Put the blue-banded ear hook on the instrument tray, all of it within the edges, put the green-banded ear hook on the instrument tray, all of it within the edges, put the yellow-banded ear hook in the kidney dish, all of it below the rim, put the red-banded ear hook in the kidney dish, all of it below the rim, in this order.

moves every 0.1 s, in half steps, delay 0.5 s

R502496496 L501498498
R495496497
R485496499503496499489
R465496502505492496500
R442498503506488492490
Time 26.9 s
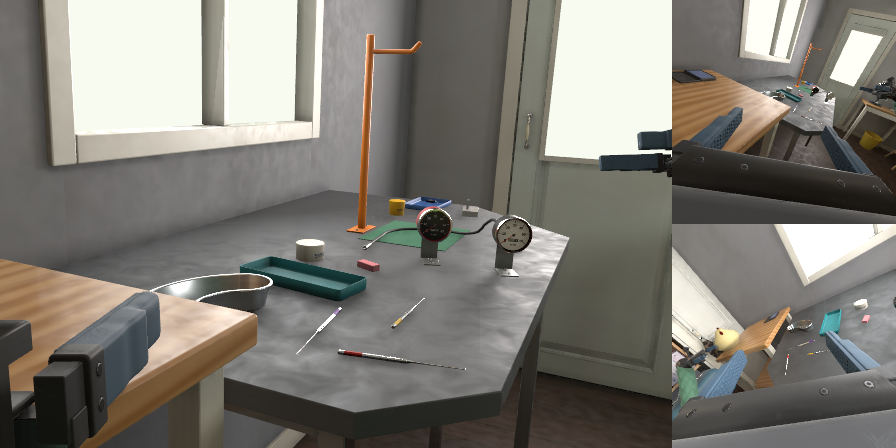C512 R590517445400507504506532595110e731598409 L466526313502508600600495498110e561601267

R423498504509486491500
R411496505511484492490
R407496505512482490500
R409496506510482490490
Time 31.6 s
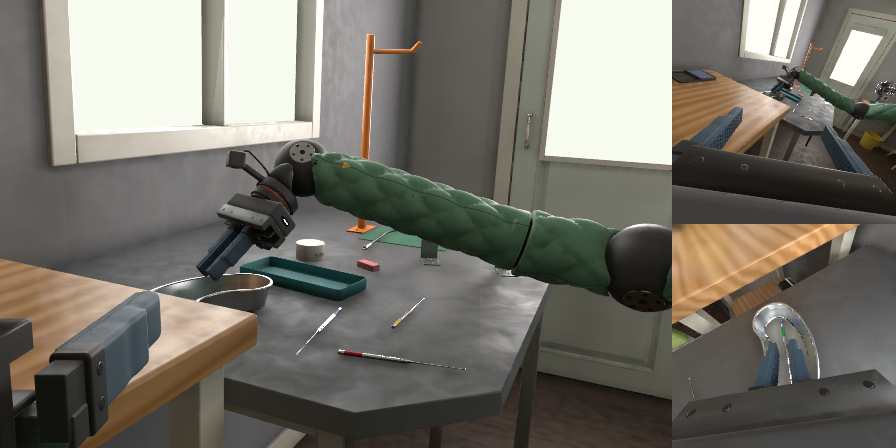C512 R457565453444563446431500572015e608554446 L466526313502508600600495498110e562601267

R498508492
R498502495
hold
hold
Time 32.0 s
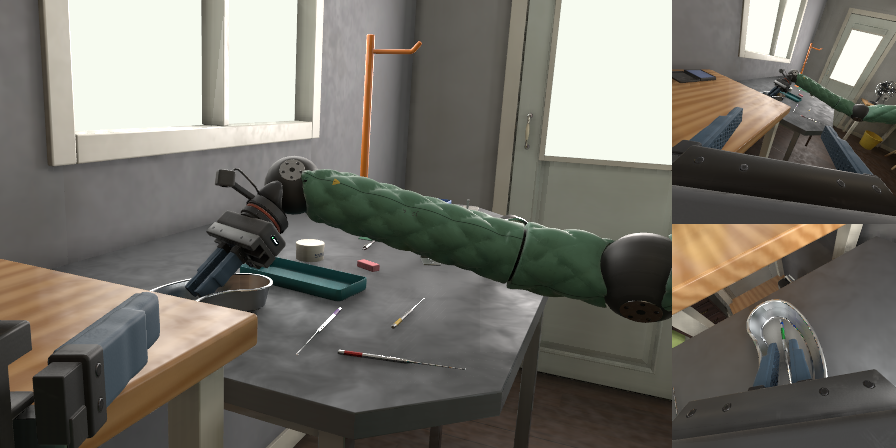C512 R454572449444563446431500572015e606556443 L465527313502508600600495498110e562601267

hold
R502496496500500500485
hold
hold
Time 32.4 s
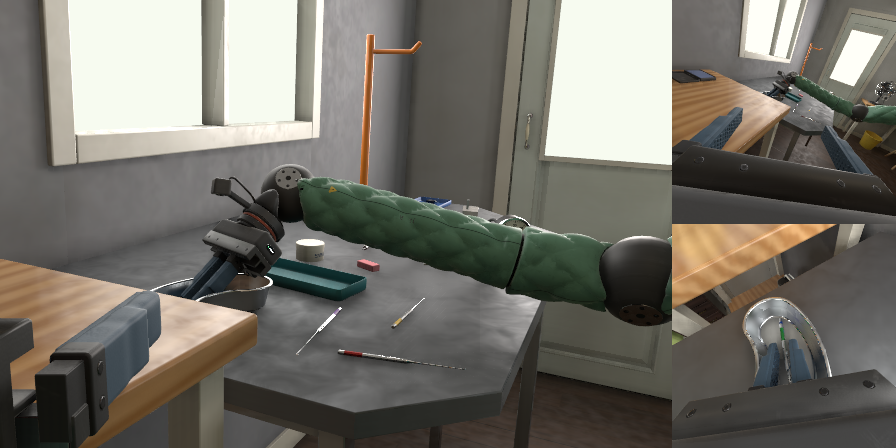C512 R453574449444563446431500572015e605556442 L466526313502508600600495498110e562601267

hold
hold
hold
hold
hold
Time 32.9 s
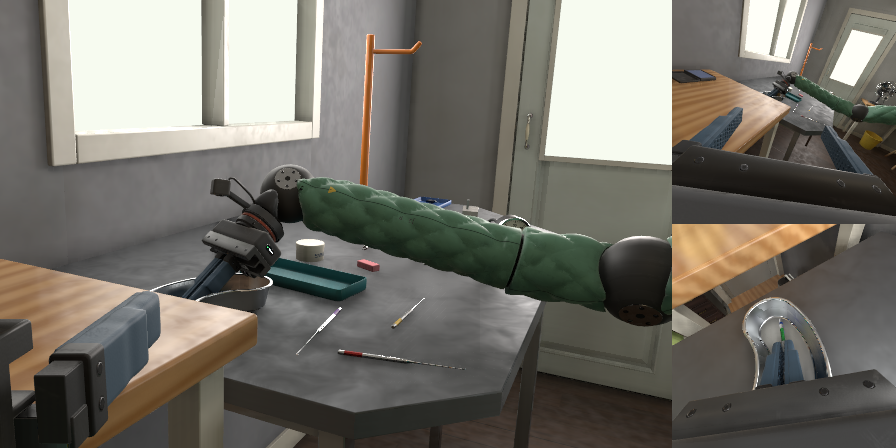C512 R453574448444563446431500572004e605556442 L466526313502508600600495498110e562601267

R504482497500502500500
R508466498500504500500
R519446494500512500500
R532436492500520500500
R544446490500530500500e553522519
R551466489500534500500e564532516
R556486485500536500500
R555494486499536502500
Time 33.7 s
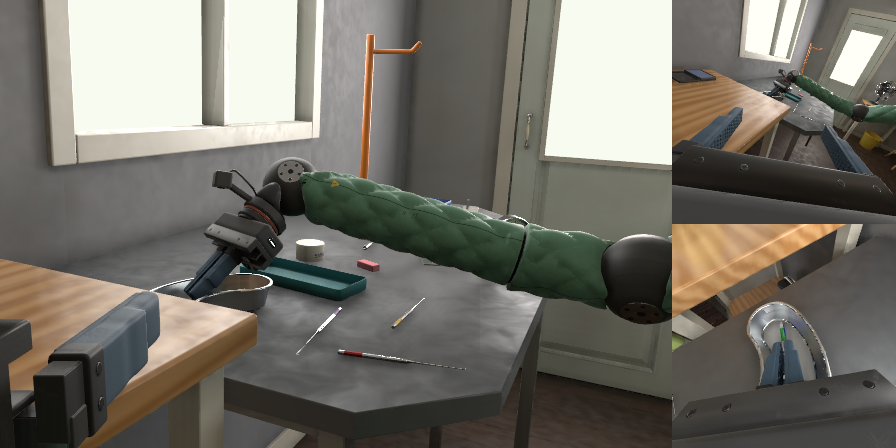C512 R454570448443563448433500574004e606556443 L466527313502508600600495498110e562601267

R553508485500536500500
R548520487500532500500
R535532489500524500500
R522540493500514500500
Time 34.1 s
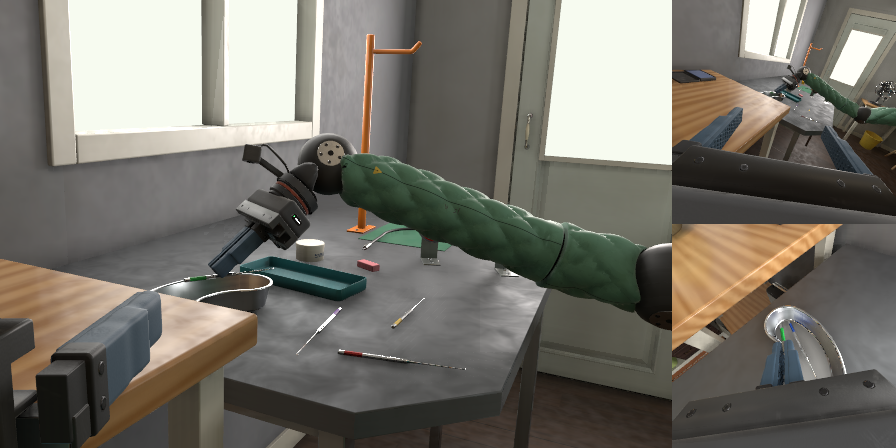C512 R465561446431563464453500589004e623562450 L466526313502508600600495498110e561601267

R509534496500506500500
R502520496
R502508496
hold
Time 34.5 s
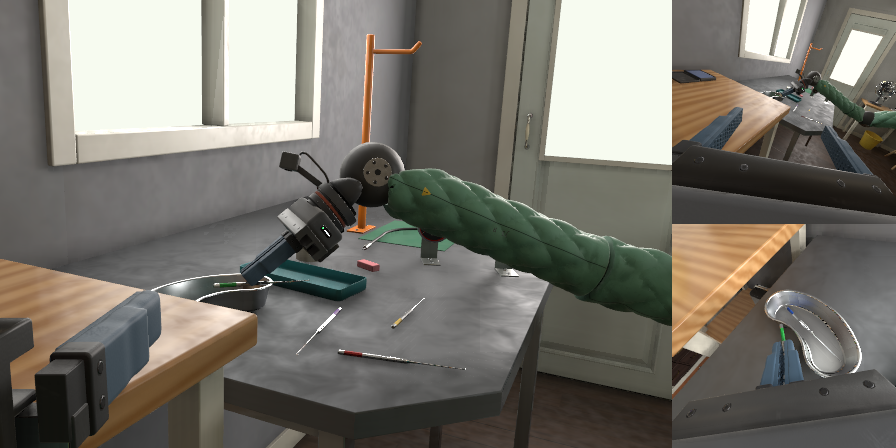C512 R473564445425563479473500596004e634566452 L466526313502508600600495498110e561601267

hold
R501496498
R501498498
R501510498
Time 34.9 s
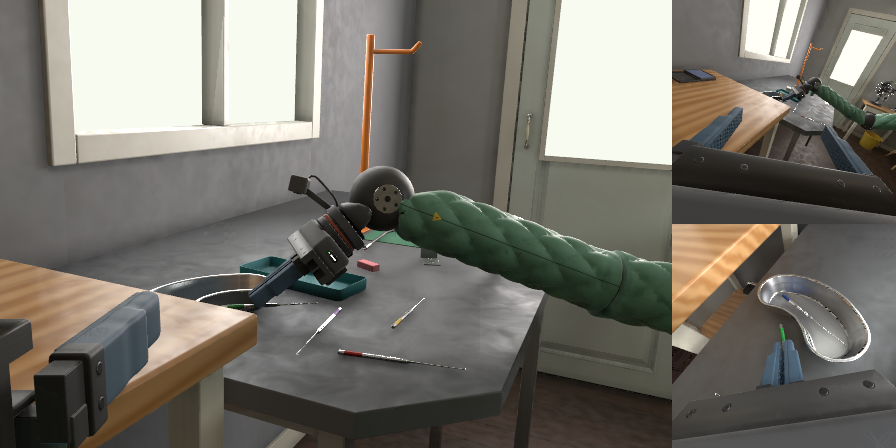C512 R475571444424563482477500597004e638569451 L466527313502508600600495498110e561601267

R501520498
R501520498
R501512498500502500511
hold
hold
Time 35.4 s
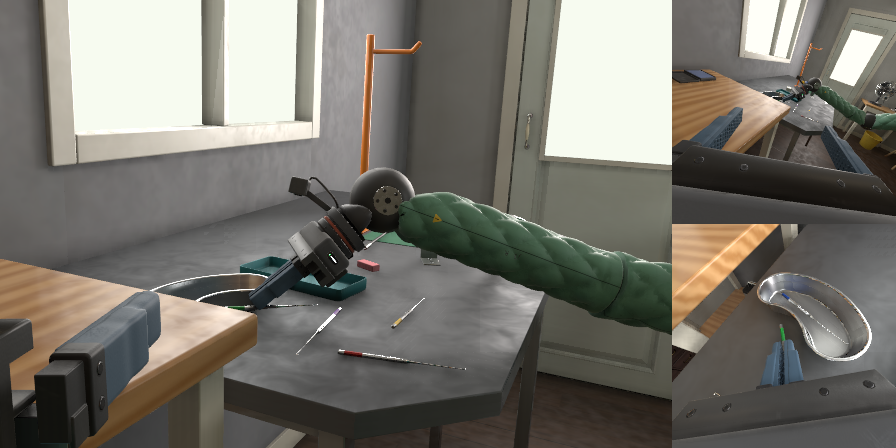C512 R475571444424563482477500597004e639570451 L466526313502508600600495498110e561601267

R501496498
hold
hold
hold
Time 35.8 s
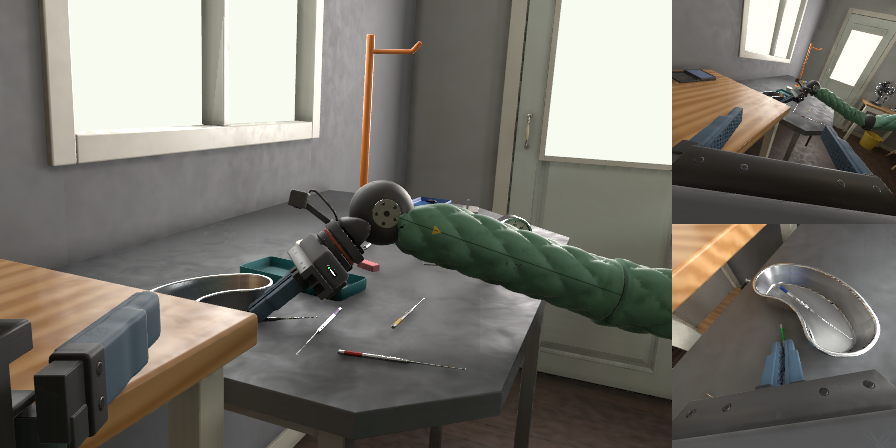C512 R475576444424563483478500598014e639571450 L466526313502508600600495498110e561601267

R502482496
R499464497500498500500
R492440502502492501500e467482503
R481428506501484503500
R467438512499474502500
R458462516499466502500
R451482519499462502500
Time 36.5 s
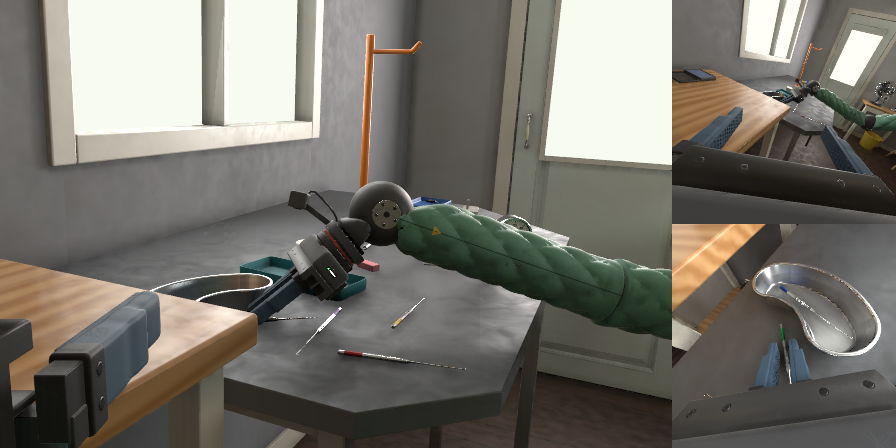C512 R475575444424563483478500598015e639571450 L466526313502508600600495498110e561601267

R451494519499462502500
R451502519499462502500
R455510517499464502500
R467512512499472502500
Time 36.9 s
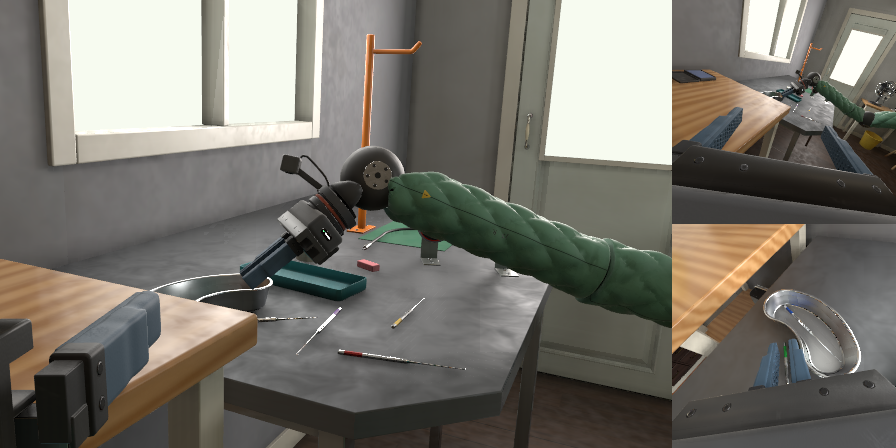C512 R471563446426562475468500595015e632565452 L466526313502508600600495498110e561601267

R480510508501482503500
hold
R500498500
hold
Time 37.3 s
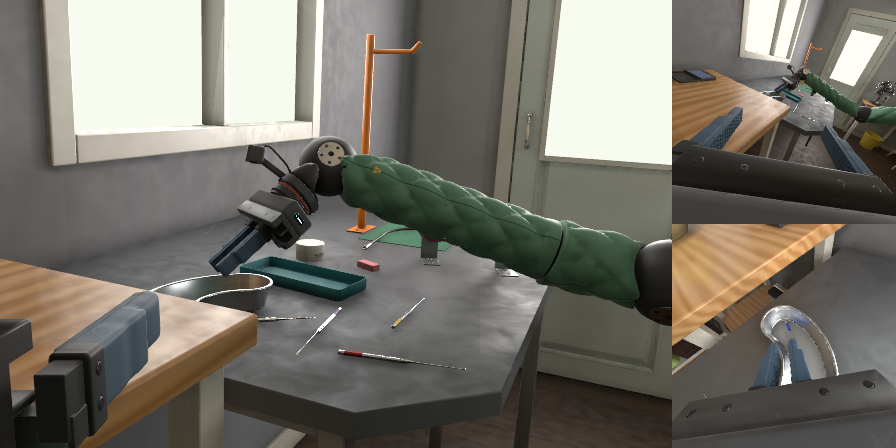C512 R461562450435561455443500582015e617558449 L465527313502508600600495498110e561601267

hold
R493516487
R485534476
R482544470
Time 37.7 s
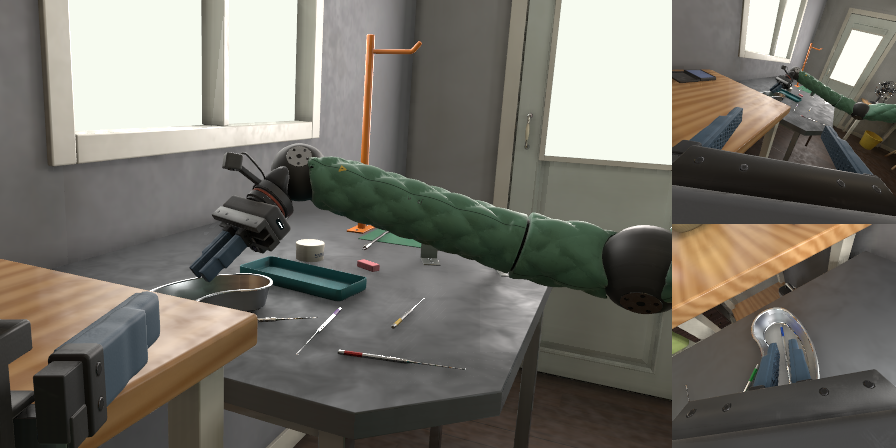C512 R455565452442560445431500573015e607553446 L466526313502508600600495498110e561601267

R483538473500500500500
R489526483
R493514487
R498502495
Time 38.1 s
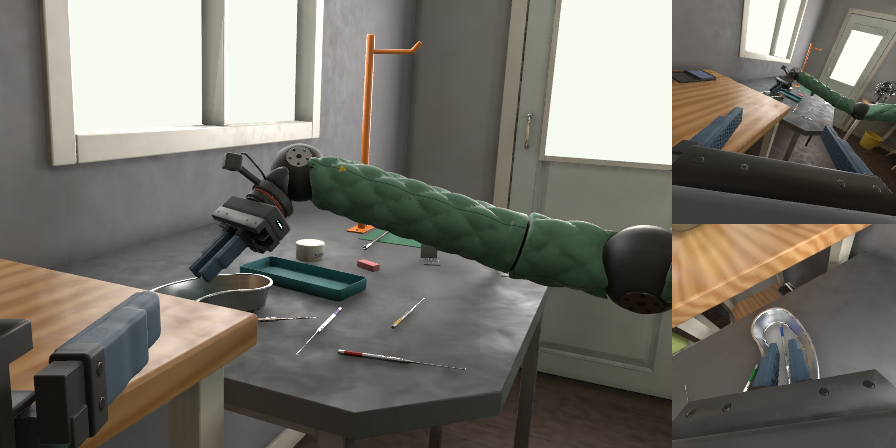C512 R455566452442560445431500573015e607554445 L466526313502508600600495499110e561601266

hold
hold
R501496498500500500485
hold
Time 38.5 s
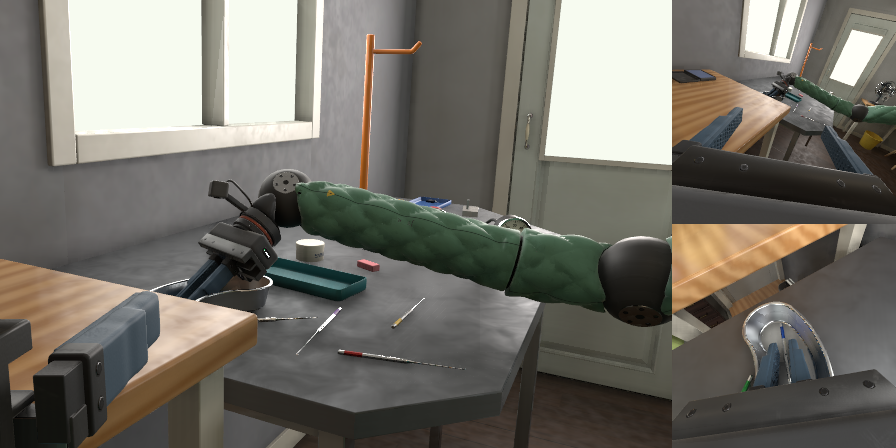C512 R451575447442560445431500573015e604557441 L466527313502508600600495498110e561601267

hold
hold
hold
hold
R502496496
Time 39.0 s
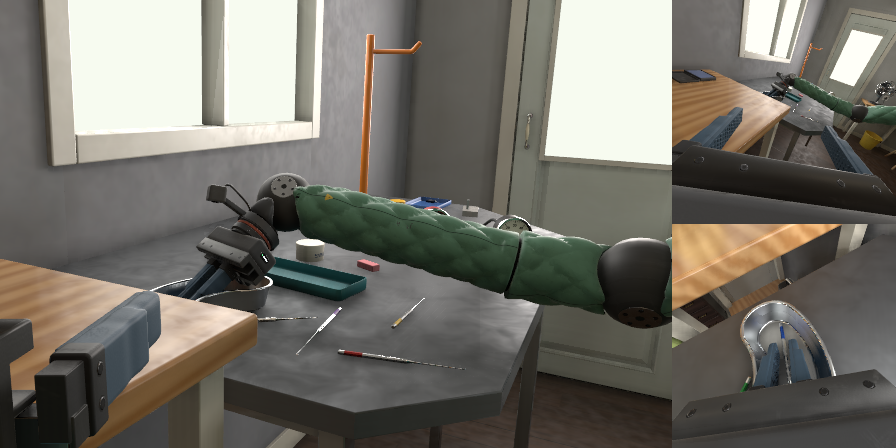C512 R451575446442560445431500573015e604557441 L466526313502508600600495498110e561601267

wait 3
R501482498e480494487
R503466499
R506448506500506500500
R512442516502512501500
R522452527500522500500
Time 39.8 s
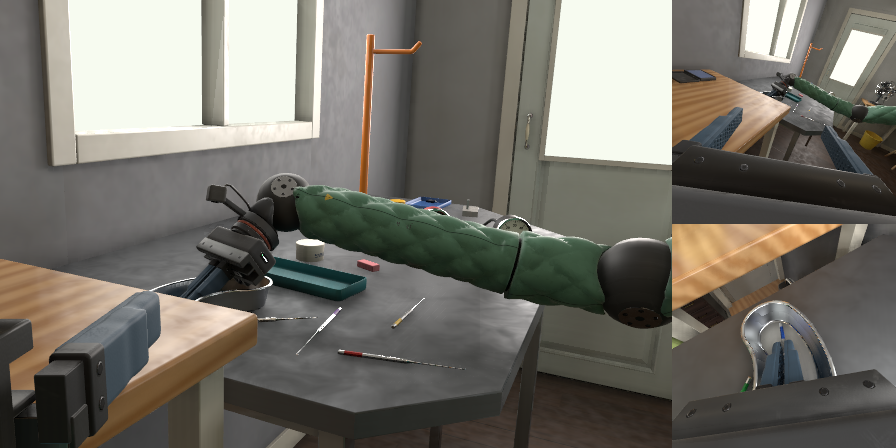C512 R451575446442560445431500573004e604557441 L466526313502508600600495498110e561601267

R529470538500532500500
R533488545500536500500
R535492546499538502500 L501498498
R533496545499538502500e544520512
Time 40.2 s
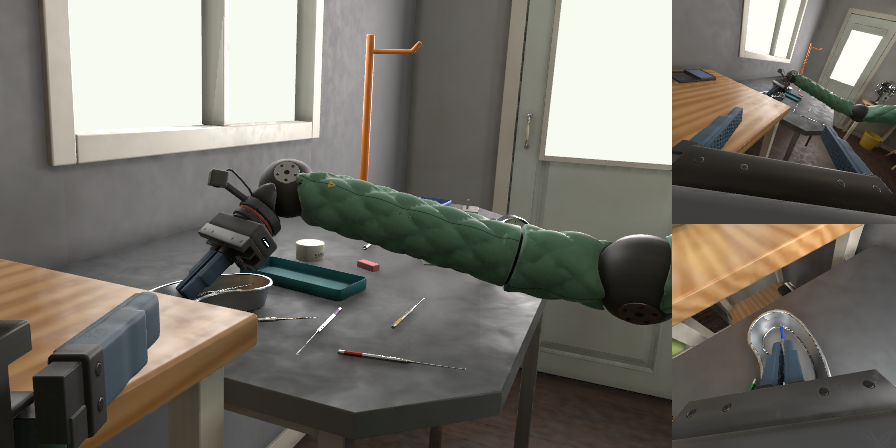C512 R452567448440560448434500575004e606555443 L466527313502508600600495498110e562601267

R535496546500538500500e540518510
R534496547500538500500e536514508
R534496547502538501500e535512507
R534496547502540501500
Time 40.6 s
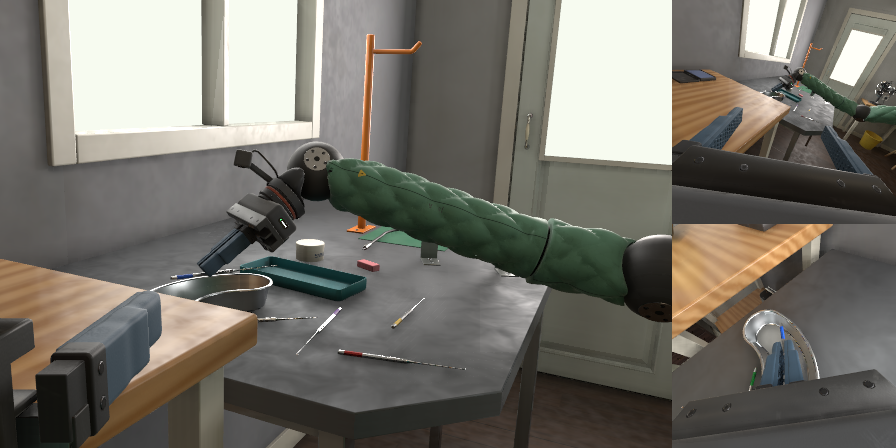C512 R458564457429560464455500589004e618558449 L466526313502508600600495498110e562601266

R535498544500538500500
R536496547500540500500
R536498547500538500500
R534496547500540500500
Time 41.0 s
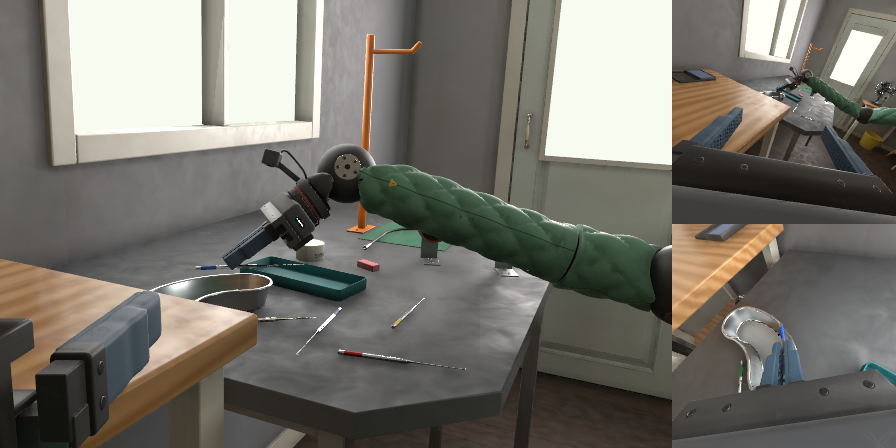C512 R464564466422560482478500597004e626561452 L466526313502508600600495498110e561601267

R535498548501540498500
R536504547501540498500
R534510547502538501500
R533514545502536501500
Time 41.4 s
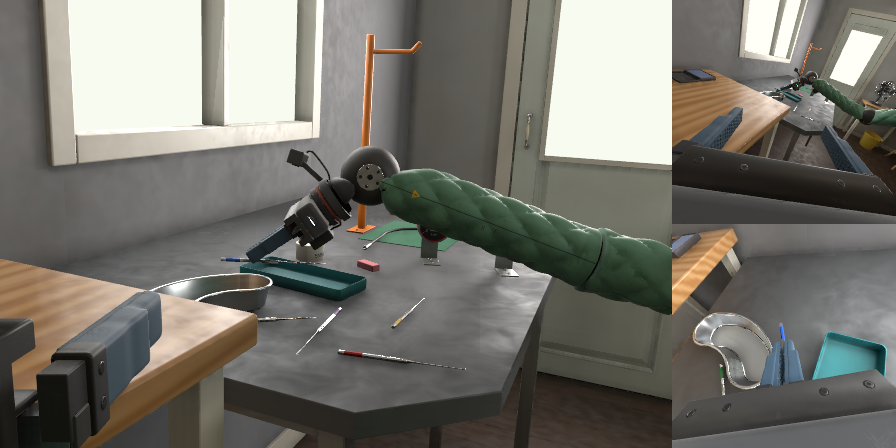C512 R471564476420560504506500600004e635563454 L466526313502508600600495498110e562601267

R531514539500534500500
R525510529500526500500
R517506518501518498500
R507500508
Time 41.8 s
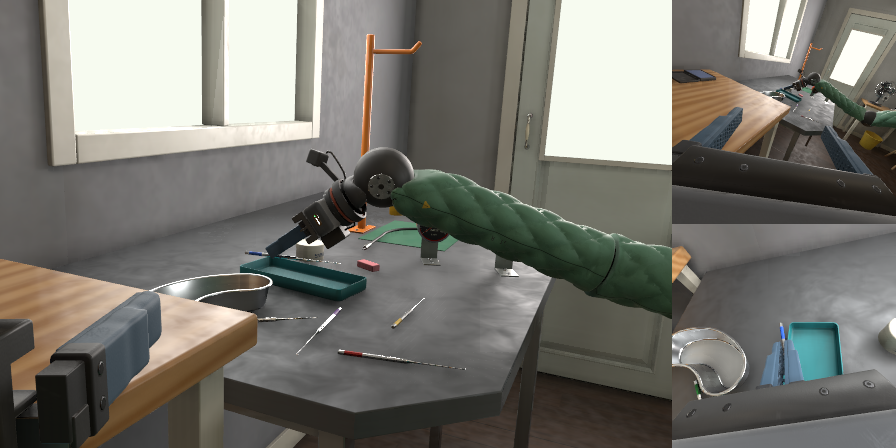C512 R478565487425560526533500594004e639565454 L466526313502508600600495498110e561601267

R502496501500504500500
hold
hold
hold
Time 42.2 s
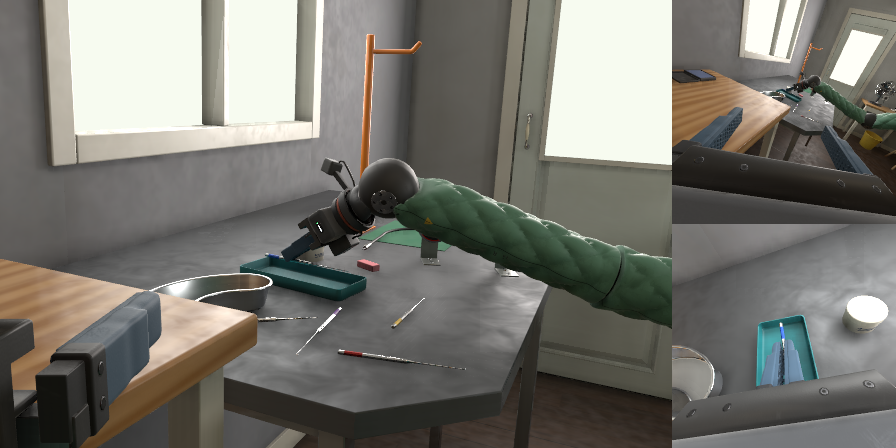C512 R483568496432560542553500585004e641569452 L466527313502508600600495498110e561601267

hold
R502512496
R501528498
R501528498
R501516498500500500511
R502506496
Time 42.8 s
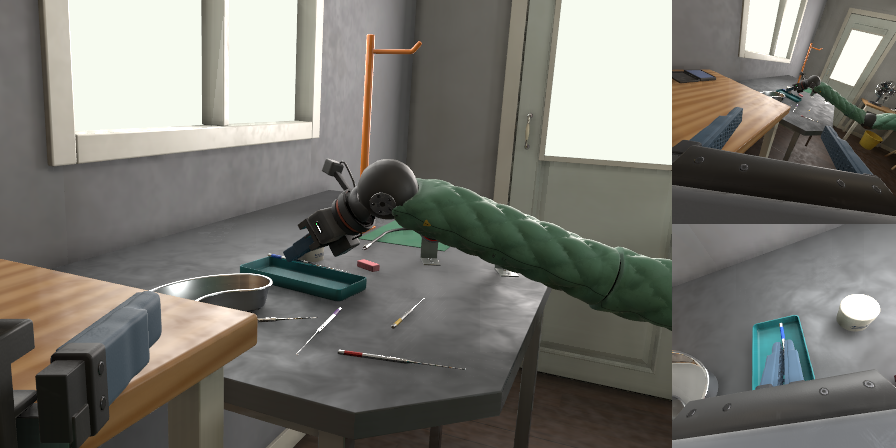C512 R483569496433560544555500584004e640569452 L466526313502508600600495498110e561601267

hold
R503496499
hold
hold
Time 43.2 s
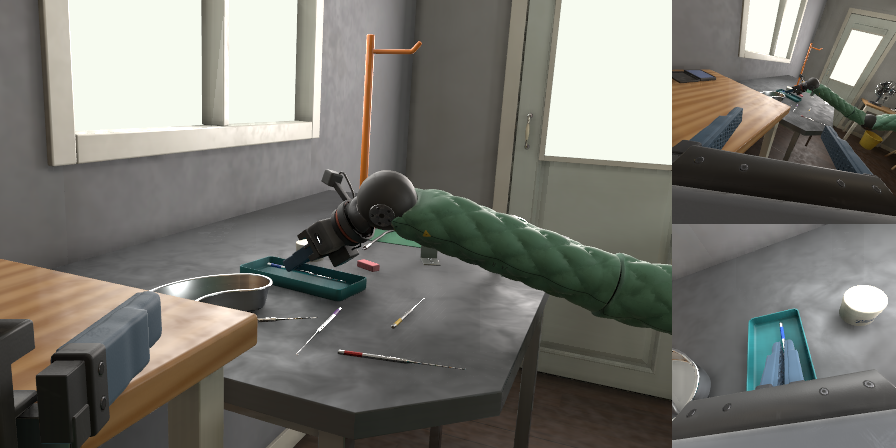C512 R483574496433560543555500584004e641571451 L466527313502508600600495498110e561601267

hold
R501482494502498501500
R500464487502496501500
R497442467500486500500
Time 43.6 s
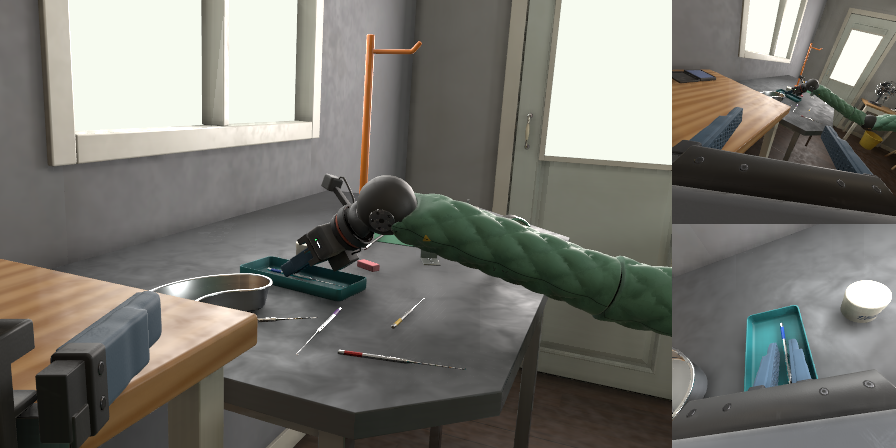C512 R483574496433560543555500584015e641571450 L466526313502508600600495498110e561601267

R493430444500476500500
R491444427502468501500
R490464413501462503509
R490486408499458502500
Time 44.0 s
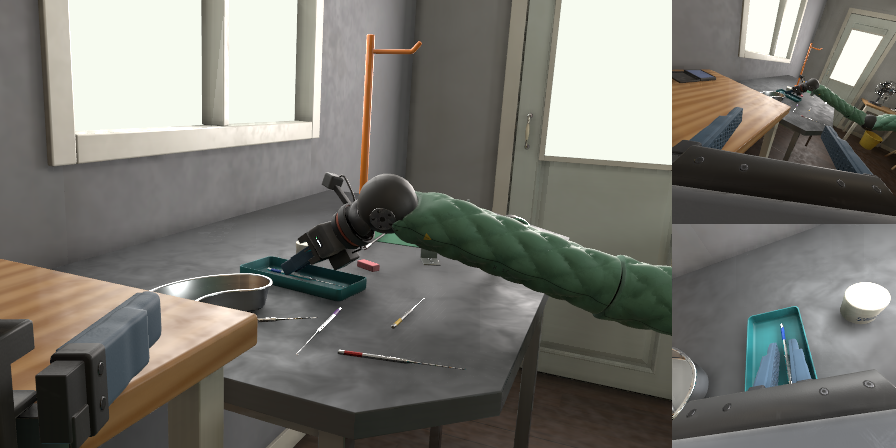C512 R483572495432560543554500584015e641570451 L466527313502508600600495498110e561601267

R489494406499458502500e501502498
R490496408499458502500
R490498408499458502500
R490500408501458503500
